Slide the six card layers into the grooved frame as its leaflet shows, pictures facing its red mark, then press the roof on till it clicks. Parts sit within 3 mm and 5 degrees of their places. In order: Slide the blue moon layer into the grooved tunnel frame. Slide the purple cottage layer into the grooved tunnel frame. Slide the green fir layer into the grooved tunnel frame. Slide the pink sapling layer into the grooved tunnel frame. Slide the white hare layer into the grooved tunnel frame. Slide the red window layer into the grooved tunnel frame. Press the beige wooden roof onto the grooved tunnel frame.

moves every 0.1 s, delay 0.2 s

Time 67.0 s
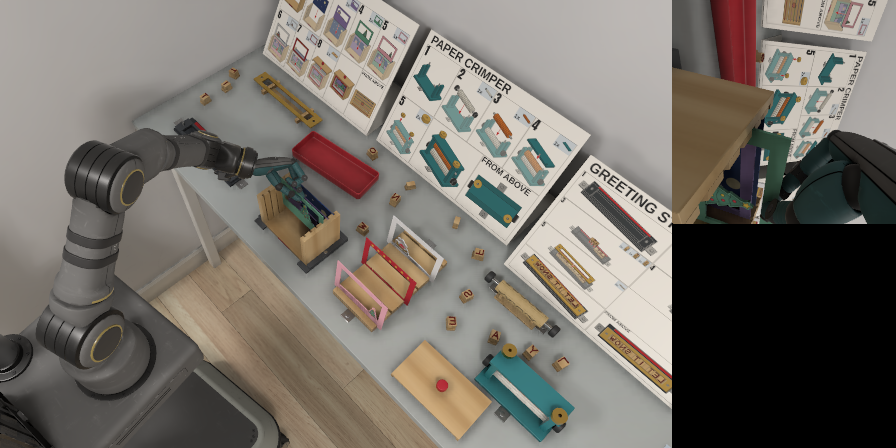C558 R481739415559557443575487564000t512531605i514542605m505537560e418660369

R500507500t500499500m500500501
R500499499t500499500i500502501m500500501
R500494499t500498500i499503501
Rt500498500i499504501
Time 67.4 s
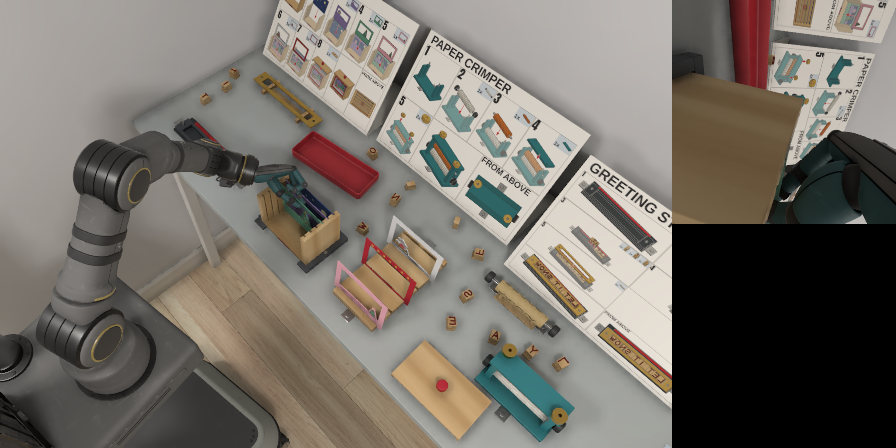C558 R481743416559557443575487564000t512529605i514542605m505537560e419661371

R500496499t500495500i499508501
Rt500497500i499508500m500500501
Rt500499500i499506500m500500502
Rt501502500i500503499
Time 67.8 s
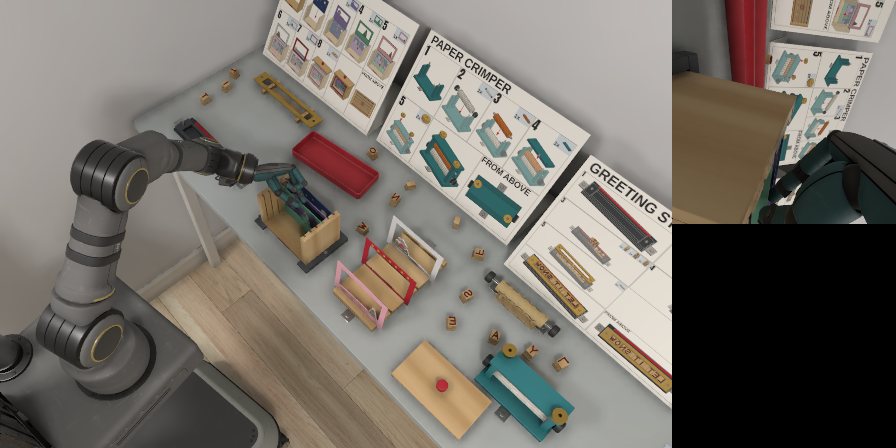C558 R481741415559557443575487564004t512526605i513548607m505537560e418660370

hold
R501497500
R501491500t500501500
R503484496t500496500i500504500
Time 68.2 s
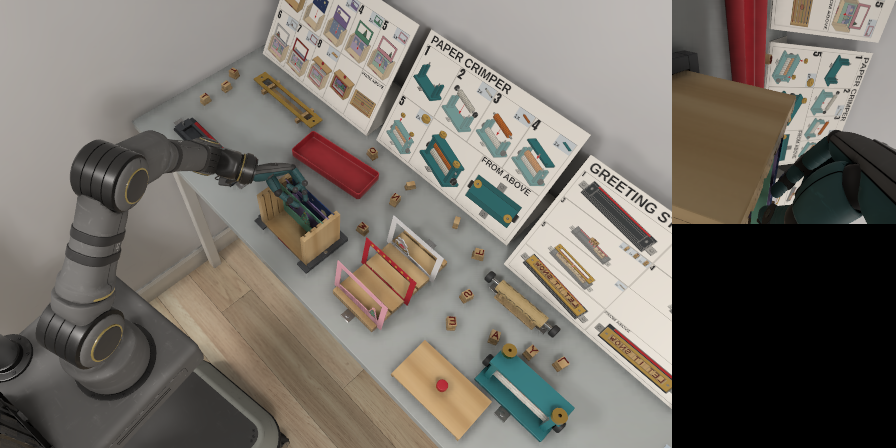C558 R481741415559557443575487565003t513528605i513551606m505537562e418660370

R508477488500500501500t500496500
R517477476499500502500
R526484463498500504500i499501500
R532492454497499505500
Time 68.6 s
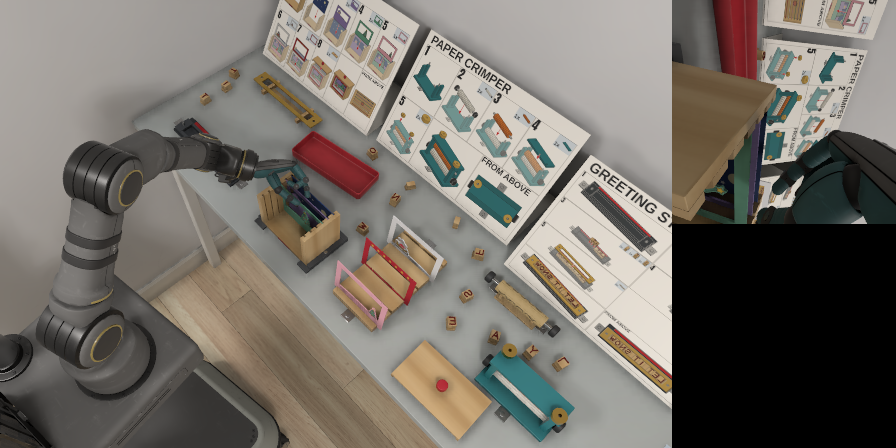C558 R483735412559557443575488565008t513524605i513554606m505537562e417656365

R535498449497499506500
R536499448497499506500
R536500448497499506500
R536500448496499506500
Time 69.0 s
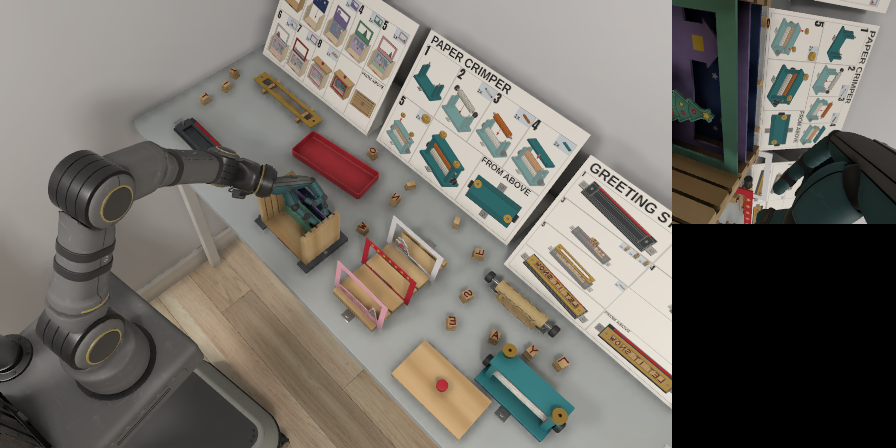C558 R494733396556559441575494566009t513524605i513554606m505537562e418652356

R536500448496499506500
R535502451496499506500
R532505455497498506500
R525508464498499505500
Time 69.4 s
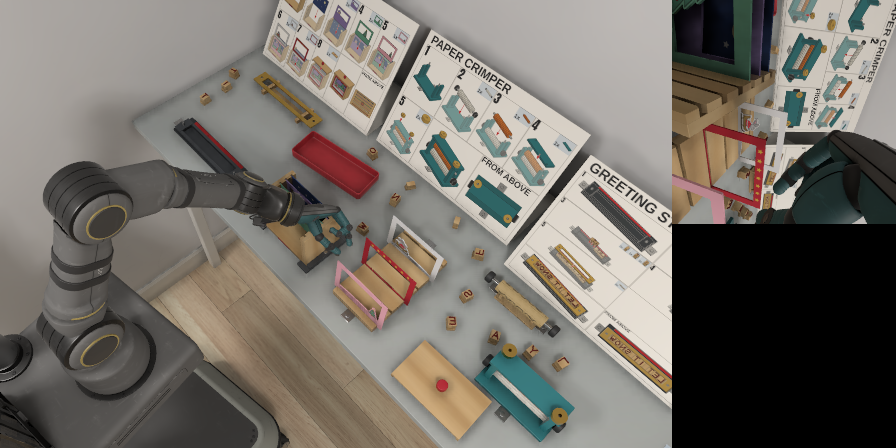C558 R507733379552560439574503567009t513524605i513554606m505537562e420650350

R517510475499499503500
R510509486
hold
hold
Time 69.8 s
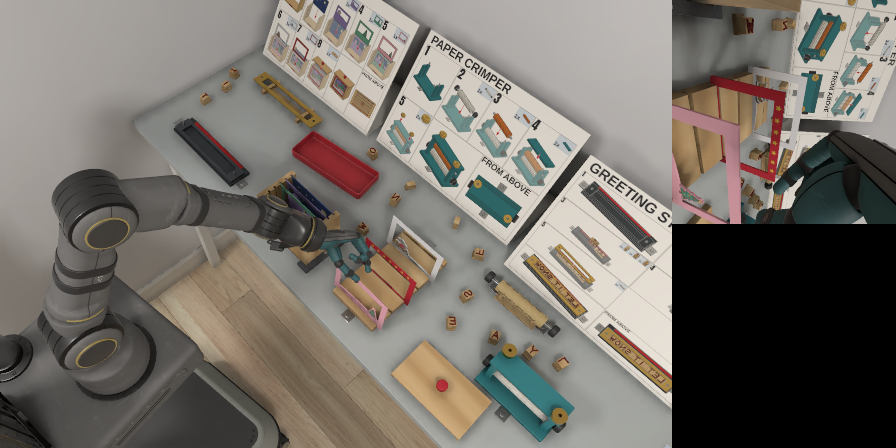C558 R513736369550561439573507568009t513524605i513554606m505537562e423650348

hold
hold
R500501500e503501497
R500504500499500500500
R499508499499500501500
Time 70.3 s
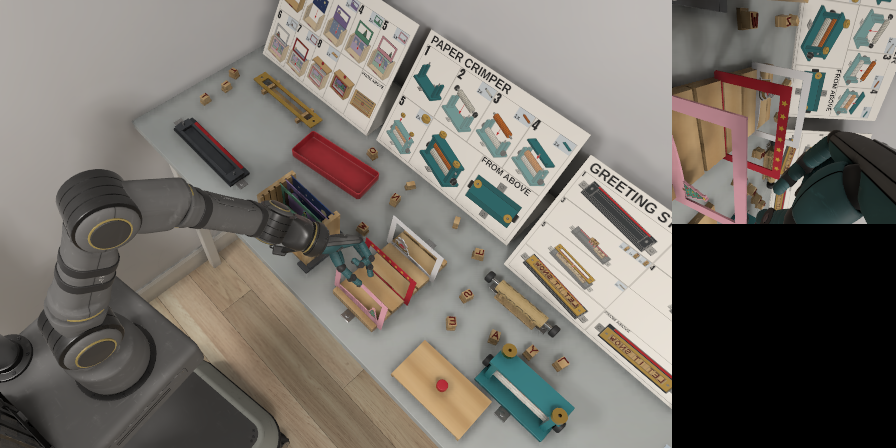C558 R514737368551561439573507568009t513524605i513554606m505537562e423650348

R499512500
R498515499
R499516499t500502500i500498500
R499513499500499500500t500504499i501496499m500500499
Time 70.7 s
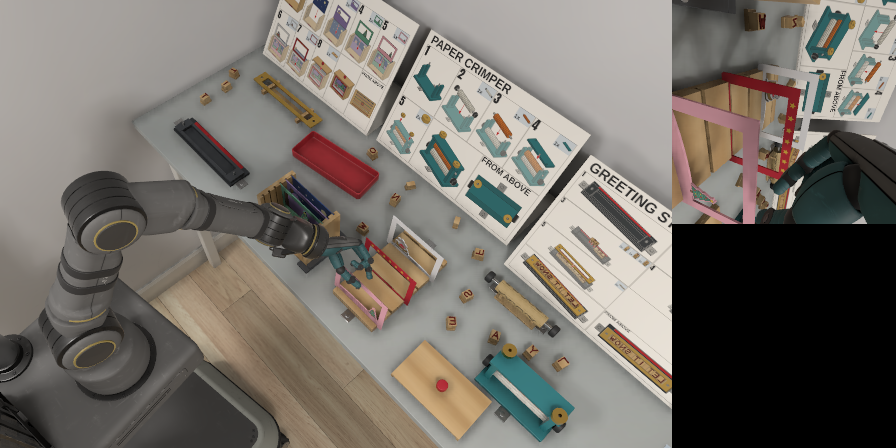C558 R513740368550561438573508568009t513524605i513554606m505537562e425652349

R500509500t500503500i500498500m500500501
R500505500t500501500m500500501
R500502500
hold
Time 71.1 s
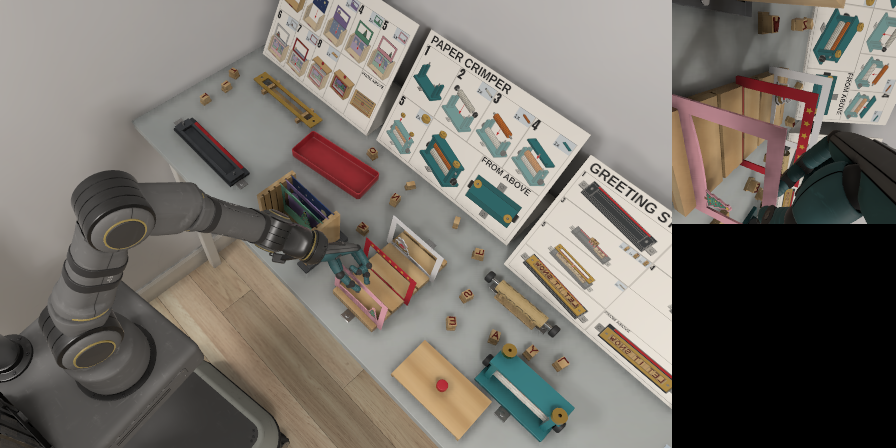C558 R513744368551561439573508568005t513527605i513552606m506537563e427653350

Rt500503500i501496500
Rt500505500i501494500
Rt500505500i501494500
Rt500505500i501494500
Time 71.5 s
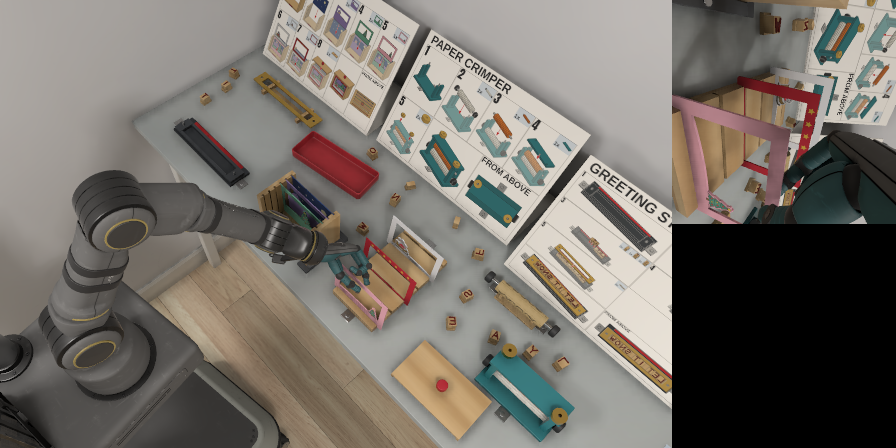C558 R513744368551561439573508568001t513529605i513549606m505537563e427653350

Rt500505500i501495499
Rt499505500i500496499
Rt500503499i500496499m500500499
Rm500500498
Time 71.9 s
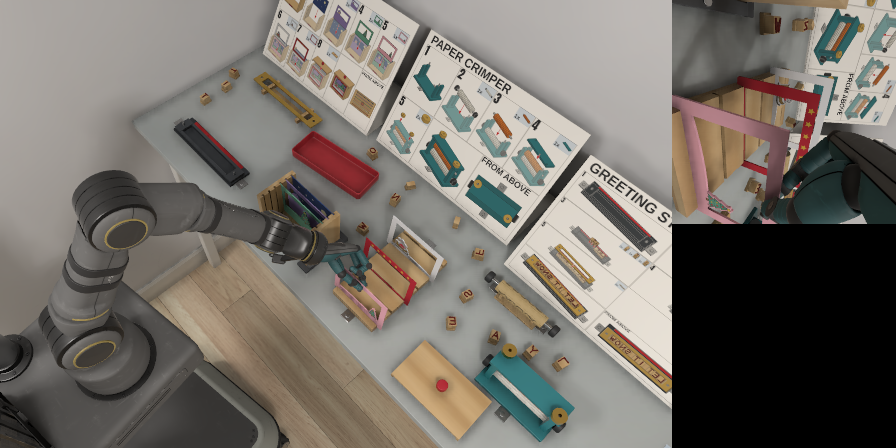C558 R513744368551561439573508568000t513533605i514545606m505537563e427653350

Rm500500497
hold
hold
R500495500
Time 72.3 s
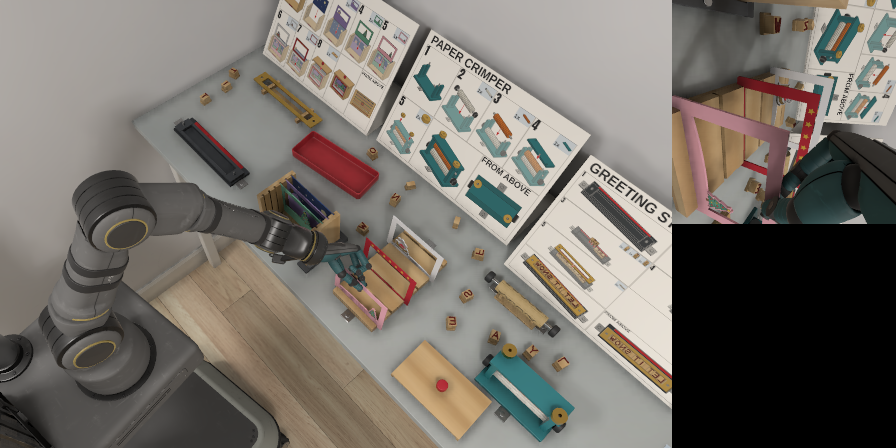C558 R513744368551561439573508568000t513532605i514544606m506537560e427653350

R500488500
R500478500
R501469500
R500457501
R498447503
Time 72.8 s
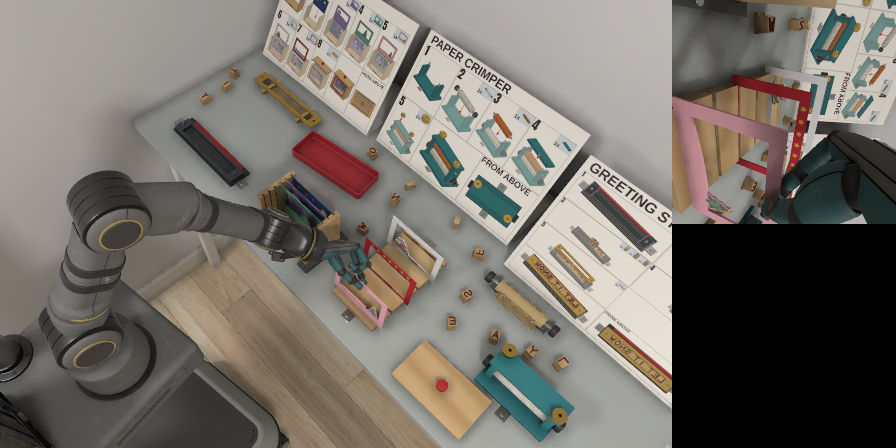C558 R513739368551561439573508568000t513532605i514544606m506537560e424651348

R490444511
R481448521500501499500
R471459532501501498500
R465470541502500496500
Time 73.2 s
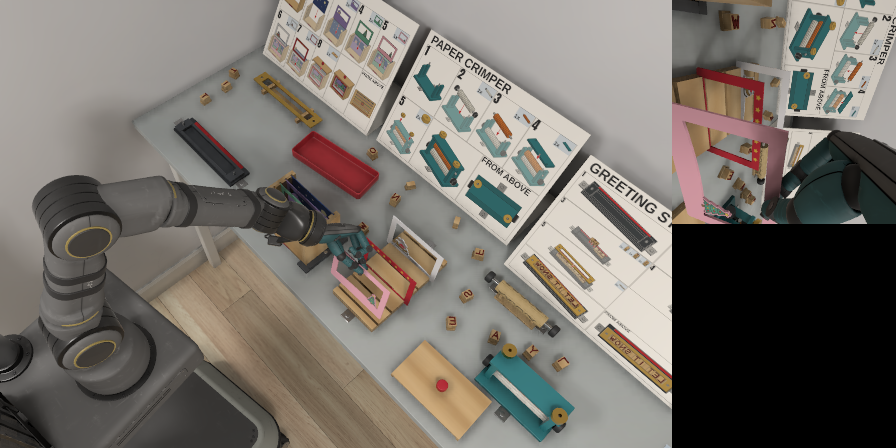C558 R511722370551561439572508568000t513532605i514544606m506537560e415646342

R462482546503500495500
R461491550503500495500
R461497552503501494500
R461499552503501494500
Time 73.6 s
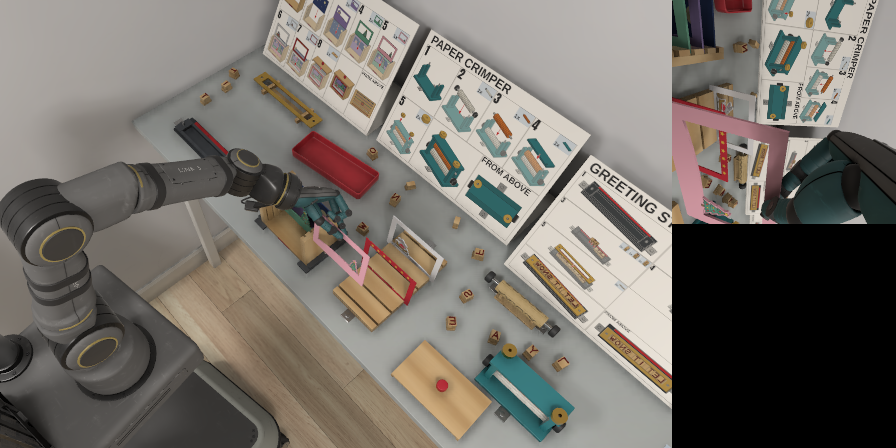C558 R499712383554560440573503568000t513532605i514544606m506537560e409645341

R463501551504500494500
R466502548504500494500
R472504541503500495500
R478506532502500496500
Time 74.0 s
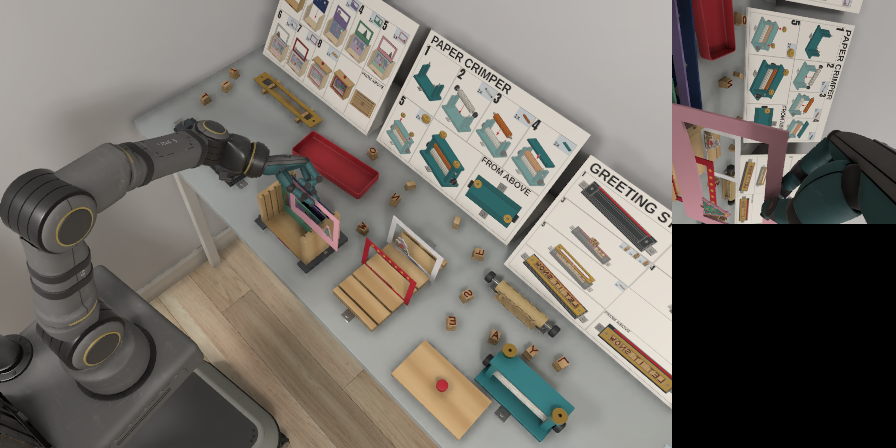C558 R486712401557558442573495568000t513532605i514544606m506537560e410647348

R485507522502500497500
R491507514
R496505507
hold
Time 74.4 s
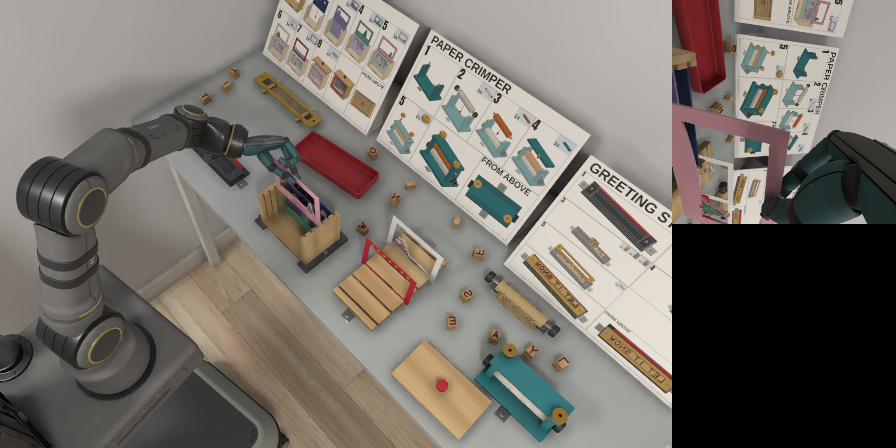C558 R479714411560557444573490568000t513532605i514544606m506537560e411649354

R500501501
hold
hold
R500502500500499500500
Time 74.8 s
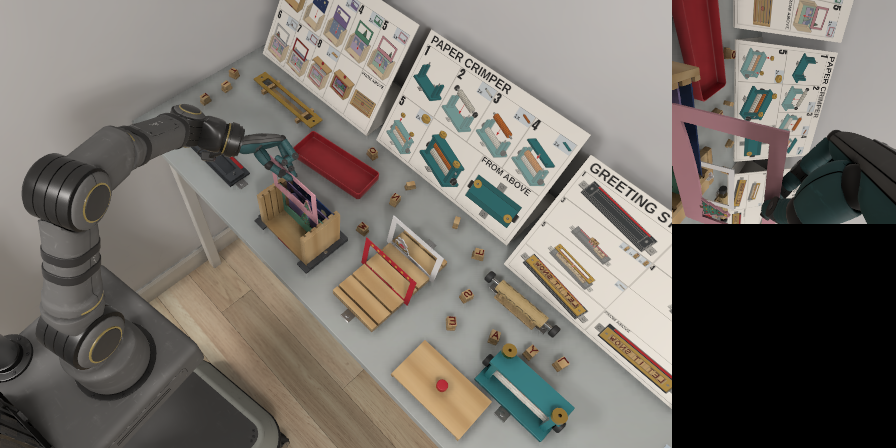C558 R478715413560557444573489568000t513532605i514544606m506537560e412649355

R500504500499499500500
R499507500
R500507501
R500506501
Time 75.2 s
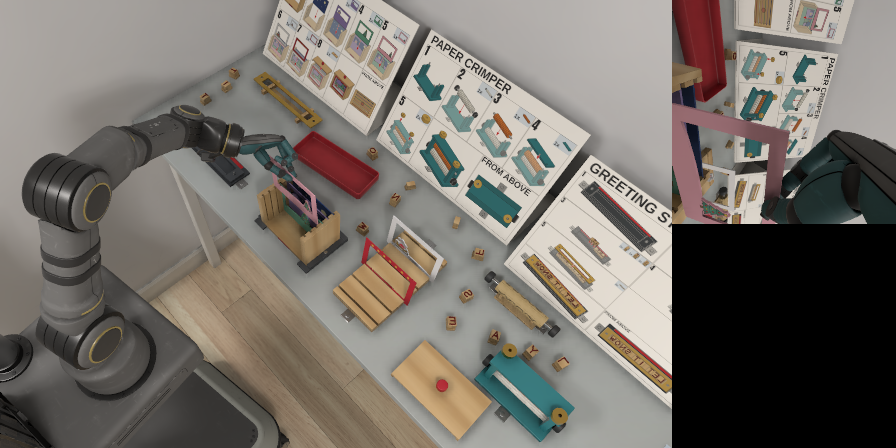C558 R478716413561557444572489568000t513532605i514544606m506537560e412650355

R500504501
R500504500502500501500
R501504499503500502500
R502503498
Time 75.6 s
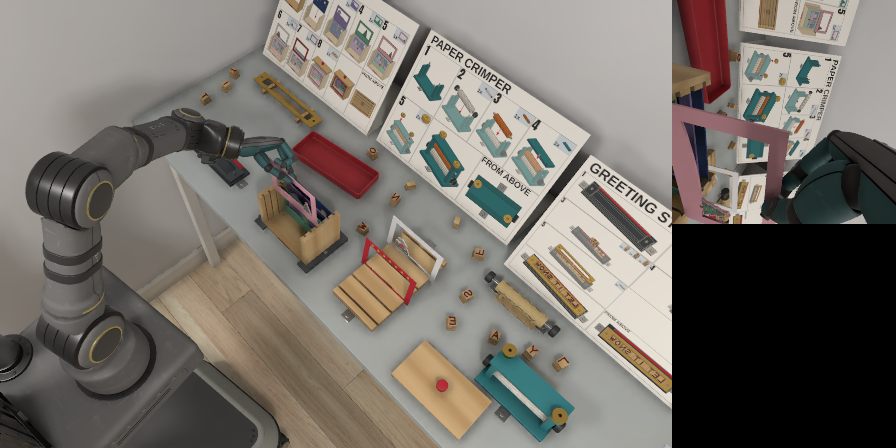C558 R478718413561557444572490568000t513532605i514544606m506537560e412650356

hold
hold
hold
R501504499500500501500
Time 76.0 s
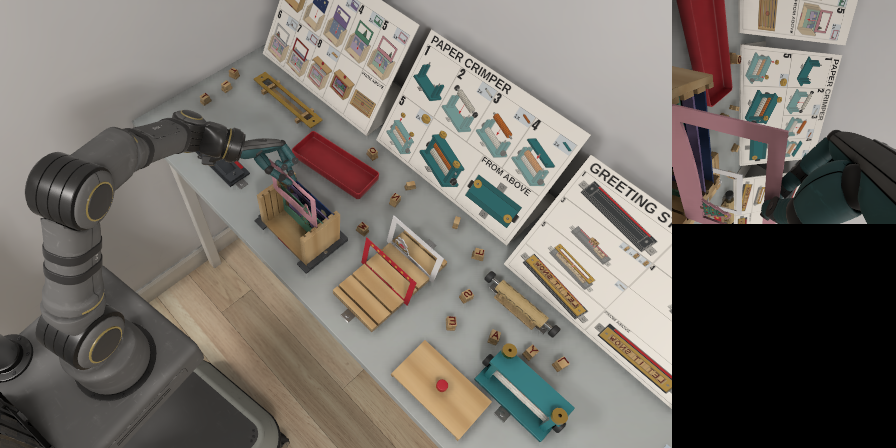C558 R478719413560559446573489568000t513532605i514544606m506537560e412650356

R502508499501500501500
R502517498501500502500
R502524498
R502532499501500501500
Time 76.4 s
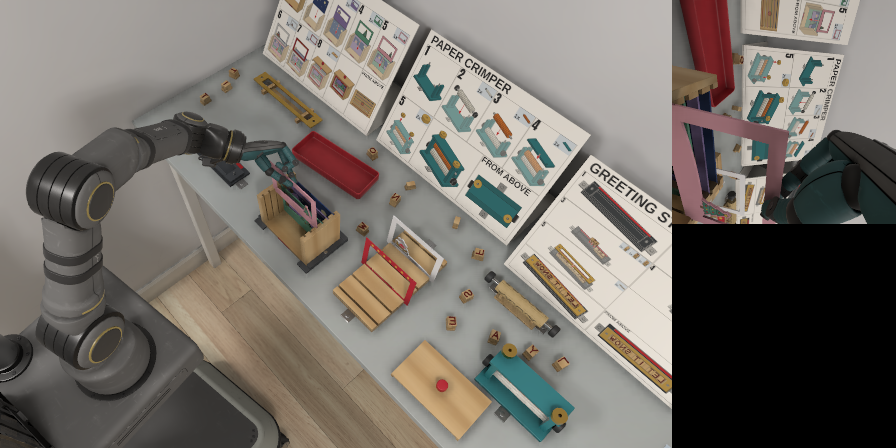C558 R478721413559560446573489568000t513532605i514544606m506537560e413650356

R501538499
R501540500
R500538500
R500530500
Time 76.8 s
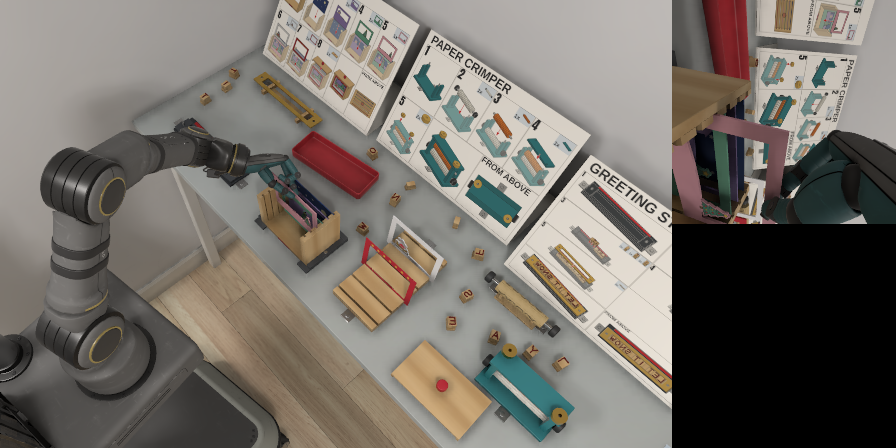C558 R478733412559561446573490568000t513532605i514544606m506537560e415654362

R500522500i500499499
R501513499t500501500
Rt500499500i500501500
R501499499t500499500i500502501
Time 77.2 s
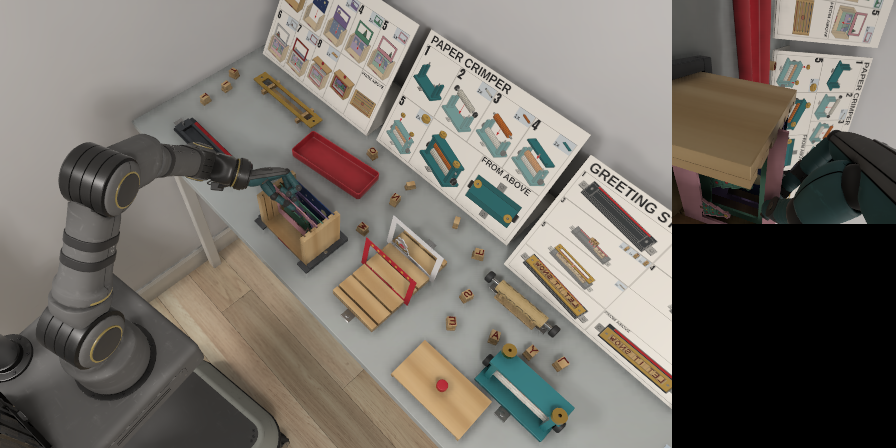C558 R478742412559561447573489568000t513532605i514543605m506537560e417657366

R500494499t500498500i499503501
Rt500498499i499504500
R500495500t500495499i499509500
Rt500497500i499508500m500500501
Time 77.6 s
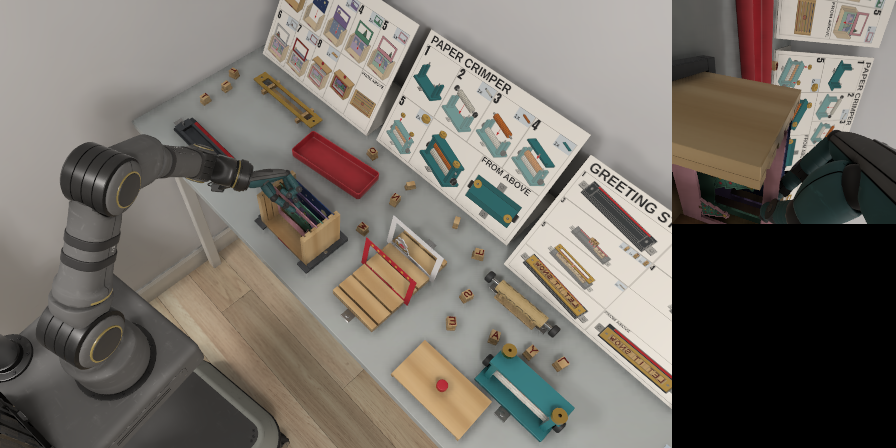C558 R478741412559561447573489568000t512530605i514546606m506537560e417657366

Rt500499500i499504499m500500502
Ri500500499
hold
R501497500m500500501
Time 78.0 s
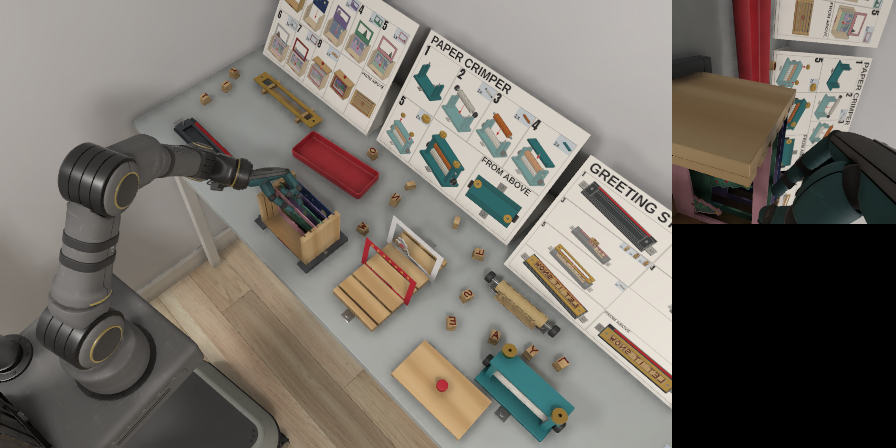C558 R478741412559561447573489568003t512528604i513551605m506537562e417657365

R501490500
R508483498t500496500i499504500
R521477494499500501500
R538478489498500502500
R553485485497500503500i500502500
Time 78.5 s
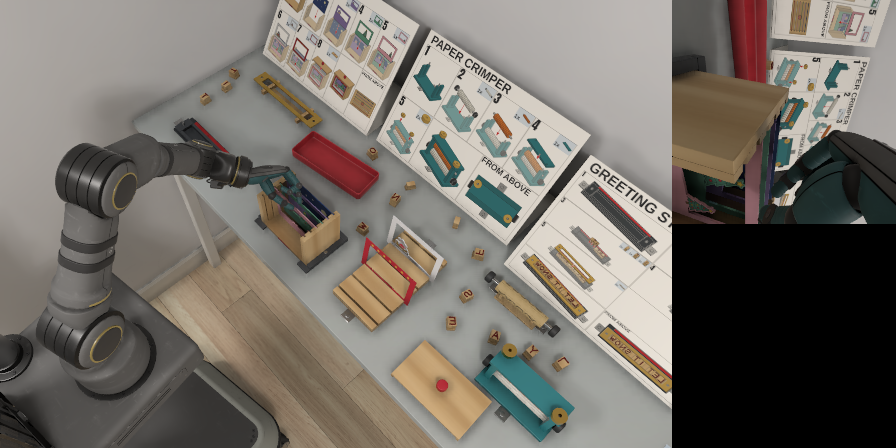C558 R479737412559561447573490568006t512526604i513552605m506537562e417655363

R563493483497500504500i500501500
R567499482497500504500
R569500482497500504500e529513498
R569500482496500504500
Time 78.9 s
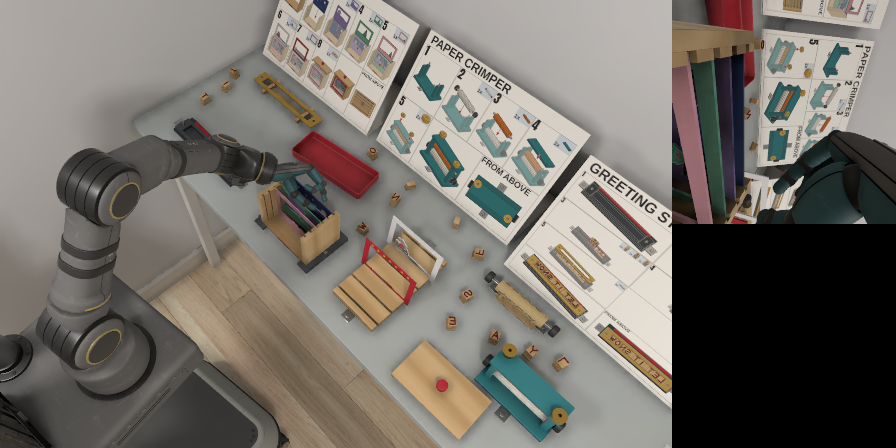C558 R497733408556561444573495568009t512524604i513554605m506537562e422656361

R569500482496500504500
R569500482496499504500
R566502483496499504500
R563505484497499504500
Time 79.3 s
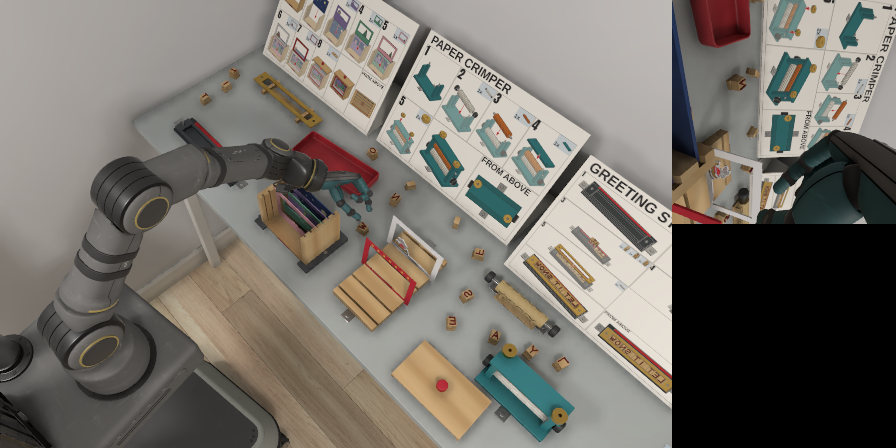C558 R520733402552561441574502567009t512524604i513554605m506537562e433662361

R552509487497500503500
R537511490498500502500
R521510495
hold
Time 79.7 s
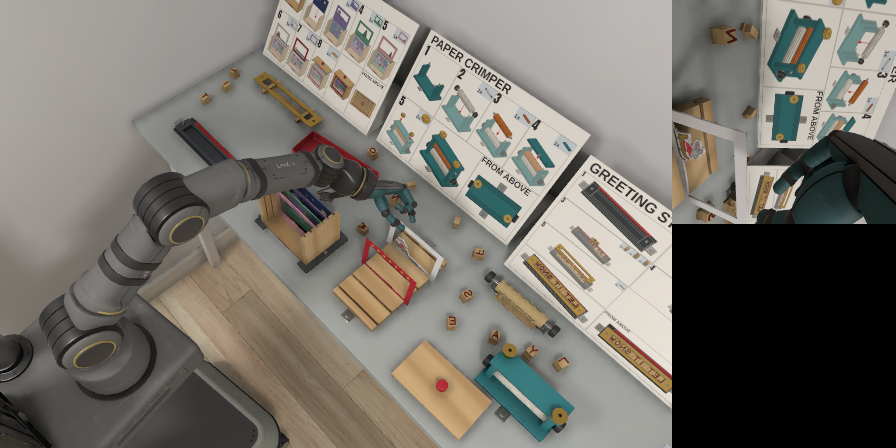C558 R540735396550561439574508567009t512524604i513554605m506537562e443672361

R503502499
hold
hold
hold
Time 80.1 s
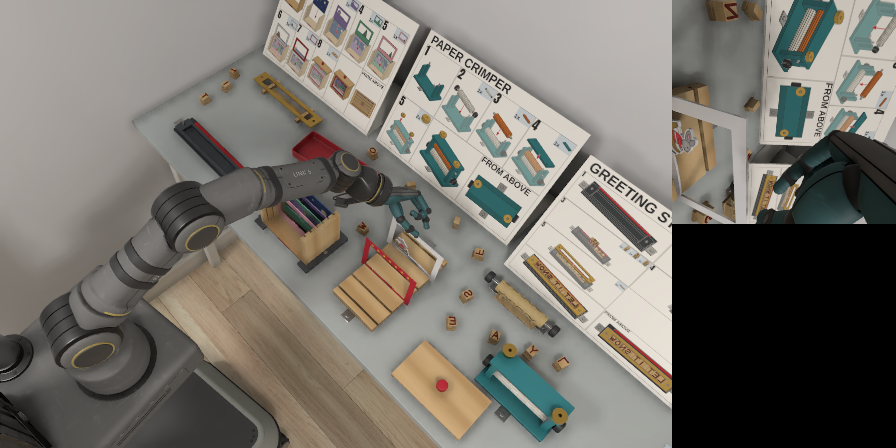C558 R543737395550561438573509567009t512524604i513554605m506537562e445674361

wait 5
R499501500
R499504500
R499508500
R499512500500499501500
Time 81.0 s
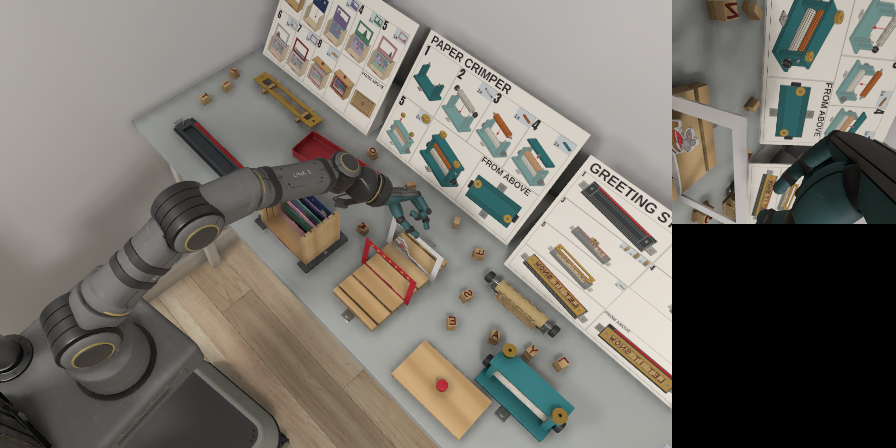C558 R543737395550561438573509567009t512524604i513554605m506537562e445674361

R498515500
R498515499t500503500i500498500
R498512499m500500499
R499509499i500497499m500500498
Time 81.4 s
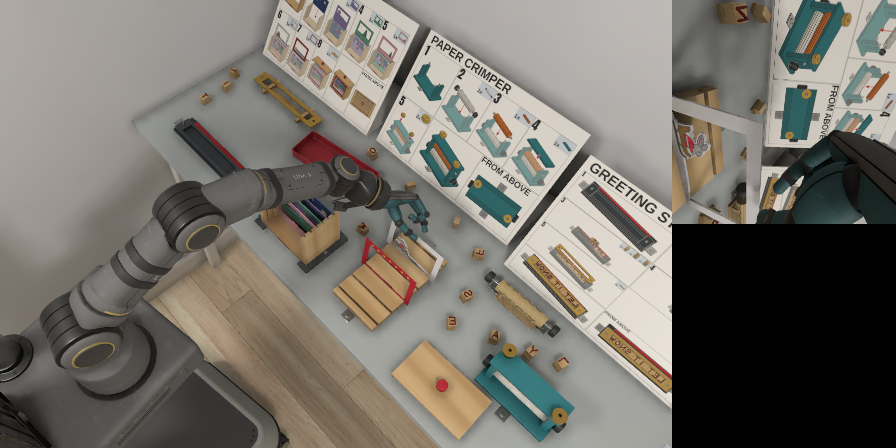C558 R543741395550561439573509568009t512524604i513554605m506537562e445675362

Ri500499500m499500500
Rt500502500i500498500m500500499
Rt500501500i500499500m500500501
Rt500503499i500498499m500500499
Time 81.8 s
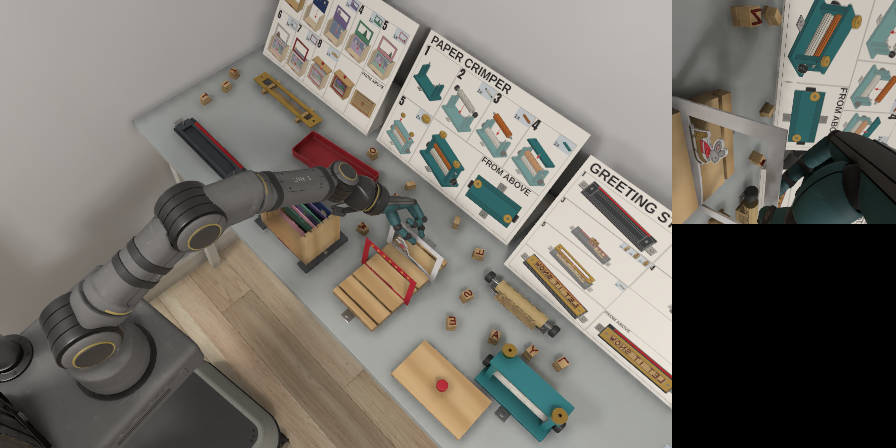C558 R542744395550561439573509568005t513527604i513552605m505537561e445675362

Rt500504500i500496500m500500501
Ri500497501
Rt500503501
Rt500504500i501495500
Rt500505500i501494500
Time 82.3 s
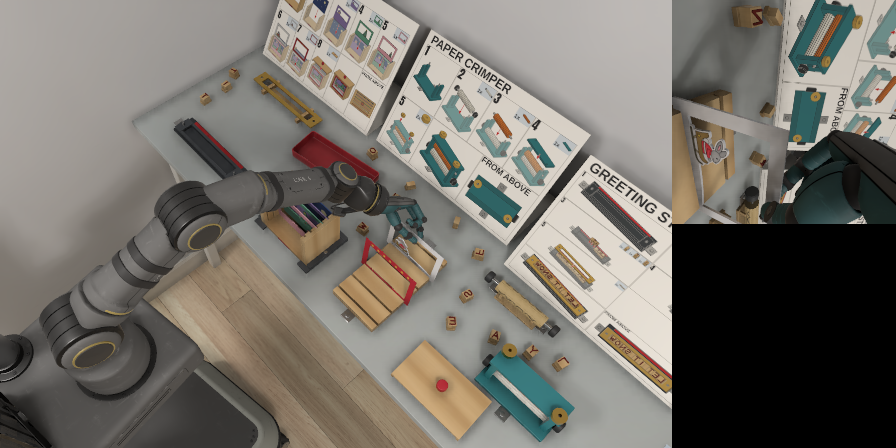C558 R542744395550561439573509568000t513531604i513548606m505537562e445675362

Rt500502499i500497499
Rt500503499i500497499m500500499
Rm500500498
hold
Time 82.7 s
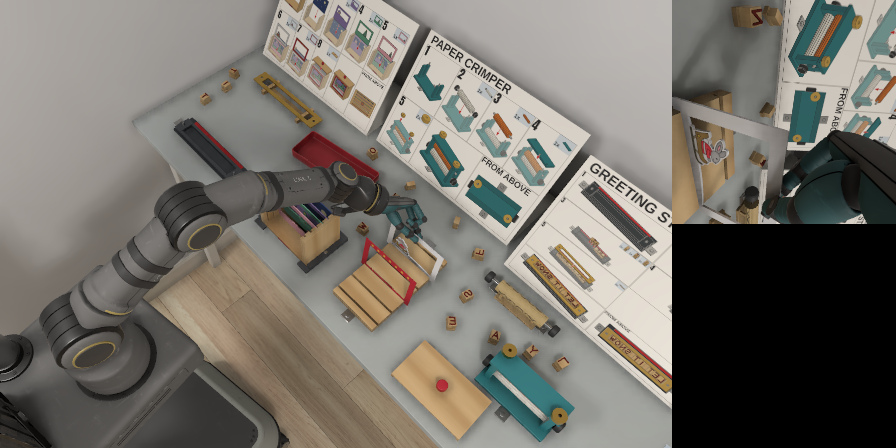C558 R542744395550561439573509568000t513533605i514544606m505537562e445675362

Rm500500498
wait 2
R500494500
R500488500
R500477500
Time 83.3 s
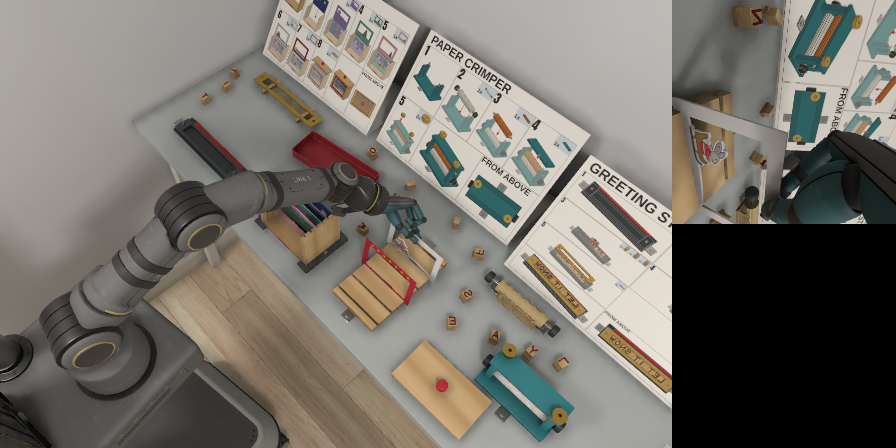C558 R542744395550561439573509568000t513532605i514543605m505537559e445675362

R500467500
R500454501
R497445503
R489444512501500499500
